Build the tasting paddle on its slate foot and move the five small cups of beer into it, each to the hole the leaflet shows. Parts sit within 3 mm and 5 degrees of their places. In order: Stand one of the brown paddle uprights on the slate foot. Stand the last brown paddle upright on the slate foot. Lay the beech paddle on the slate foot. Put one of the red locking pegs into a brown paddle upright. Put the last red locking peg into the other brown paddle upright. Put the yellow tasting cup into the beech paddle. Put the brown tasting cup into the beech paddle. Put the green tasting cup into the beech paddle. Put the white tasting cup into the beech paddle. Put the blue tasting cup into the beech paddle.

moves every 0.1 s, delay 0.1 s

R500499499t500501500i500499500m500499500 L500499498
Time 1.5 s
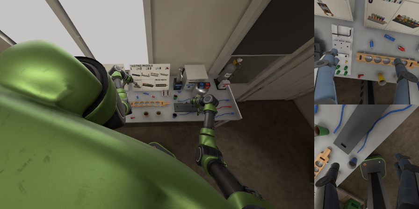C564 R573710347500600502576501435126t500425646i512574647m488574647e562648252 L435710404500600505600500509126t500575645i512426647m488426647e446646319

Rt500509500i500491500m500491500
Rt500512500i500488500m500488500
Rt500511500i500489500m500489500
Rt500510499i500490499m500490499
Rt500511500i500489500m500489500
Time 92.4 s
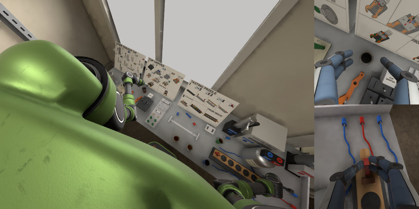C564 R694729206544579457439492421008t500487646i512512646m488511646e578652216 L463715416511589544597500474064t500541646i512460647m488461647e454650312

R499501499
R498502500501500501500
Rt500506497m500496499
Rt500507497i500494498
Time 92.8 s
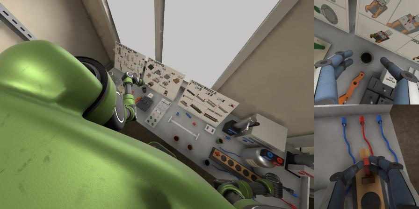C564 R693729206544579458439492421008t500487646i512512646m488511646e578652216 L463715416511589544597500474064t500541646i512460647m488461647e454650312

R498502500500500501500t500508497i500493498m500495498
R496502501
R495502502
R493502503i500493497
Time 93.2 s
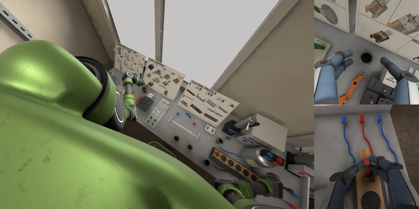C564 R693729207543580458439491421007t500488645i512512646m488511646e577652216 L463715416511589544597500474064t500541646i512460647m488461647e454650312

R493501503
R493501503
R494502502
hold
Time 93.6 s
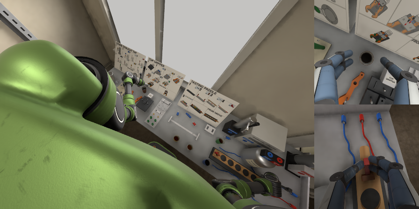C564 R691729208543580458439491421007t500487645i512512646m488511646e575653216 L463715416511589544597500474064t500541646i512460647m488461647e454650312

hold
R498502500
hold
hold
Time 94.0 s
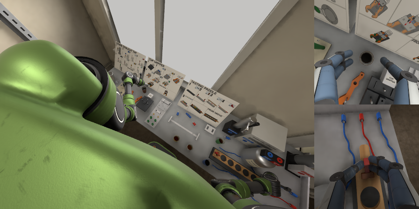C564 R691729208543580458439491421007t500487645i512512646m488511645e575653216 L463715416511589544597500474064t500541646i512460647m488461647e454650312

R500500499500500500500
hold
hold
hold
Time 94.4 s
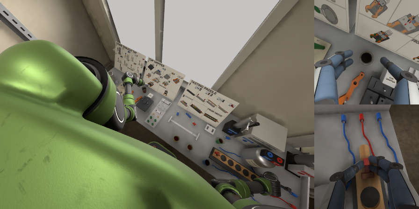C564 R691729208543580458439491421007t500487645i512512646m488511646e575653216 L463715416511589544597500474064t500541646i512460647m488461647e454650312

hold
hold
hold
hold
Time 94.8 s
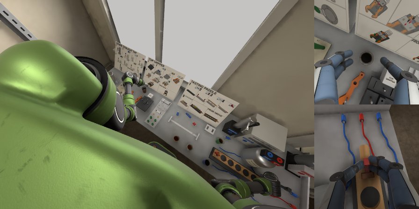C564 R691729208543580458439491421007t500487645i512512646m488511646e575653216 L463715416511589544597500474064t500541646i512460647m488461647e454650312

Rt500505498i500495498m500497499
Rt500502500i500499500m500499500
Rt500499500i500501500m500501500
Rt500498500i500502500m500502500
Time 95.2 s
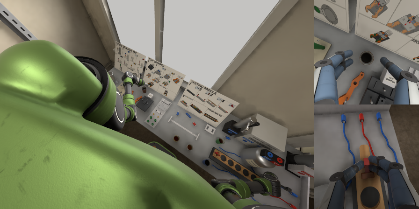C564 R691729208543580458439491421009t500487646i512513646m488511646e575653216 L463715416511589544597500474064t500541646i512460647m488461647e454650312

Rt500496500i500503500m500504500
Rt500495500i500505500m500505500
Rt500494500i500505500m500507500
Ri500504500m500505501
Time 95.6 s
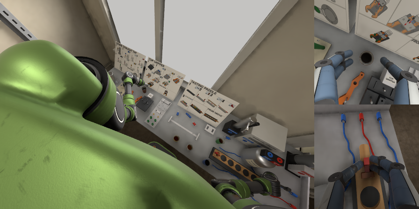C564 R691729208543580458439491421017t500482646i512517647m488516646e575653216 L463715416511589544597500474064t500541646i512460647m488461647e454650312

hold
hold
R500499499
R500500499502500502500
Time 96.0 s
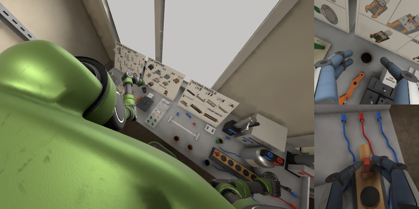C564 R691729208543580458439491421024t500479646i512519647m488520647e575653216 L463715416511589544597500474064t500541646i512460647m488461647e454650312

R501501498505499505500
R504500496509499509500
R507500493512499512500
R510500492515499514500
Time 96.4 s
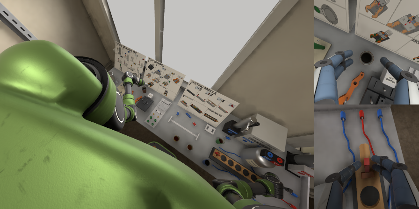C564 R692729207538585463440492420024t500479646i512520647m488520647e579652215 L463715416511589544597500474064t500541646i512460647m488461647e454650312

R511499491516499515500
R512499491516499515500m500501500
R511499490516499515500
R508498490514499513500
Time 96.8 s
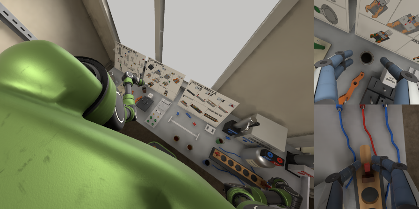C564 R695730205523595479442496419024t500479646i512520647m488520646e592646211 L463715416511589544597500474064t500541646i512460647m488461647e454650312

R504497490512499511500
R498498488508499507500
R494498486
R490499490502500502500
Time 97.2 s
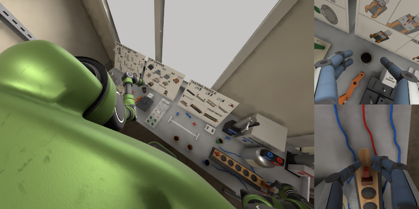C564 R695729202512599491443500418024t500479646i512520647m488520646e599642206 L462715416511589544597500474064t500541646i512460647m488461647e453650312

R488499495501500501500
R487499501
R488499504
R489499505
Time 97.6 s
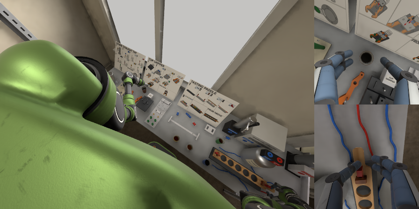C564 R692729201511599493443500418024t500479646i512520647m488520646e596644207 L462715416511589544597500474064t500541646i512460647m488461647e454650312

R491499505
R493500504
R496499502
hold
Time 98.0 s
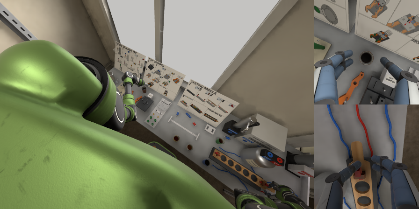C564 R690729202511599492443500418024t500479646i512520647m488520646e593646207 L463715416511589544597500474064t500541646i512460647m488461647e454650312

hold
hold
hold
hold
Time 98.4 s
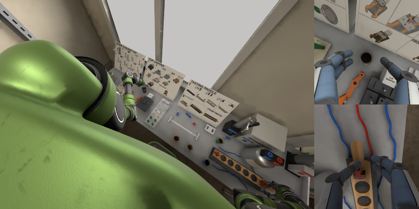C564 R689729203511599493443500418024t500479646i512520647m488520646e593646207 L462715416511589544597500474064t500541646i512460647m488461647e454650312

R498499500
hold
hold
hold
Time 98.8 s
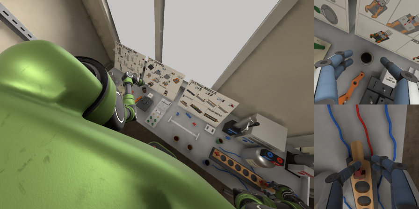C564 R689729203511599493443500418024t500479646i512520647m488520646e593646208 L462715416511589544597500474064t500541646i512460647m488461647e454650312

R501494498
R502487497
R501472498
R497461502500499500500t500496500i500505500m500504500
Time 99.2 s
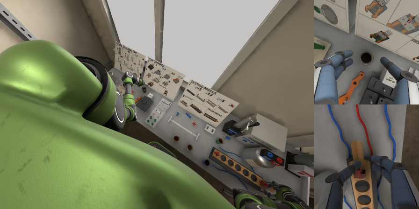C564 R690727202511599493443500418024t500479646i512520647m488520646e592646208 L462715416511589544597500474064t500541646i512460647m488461647e454650312

R488457512500496499500t500487500i500513500m500512500
R478461522499492499500t500480500i500520500m500519500
R465474534499488498500t500484500
R457486543499486498500
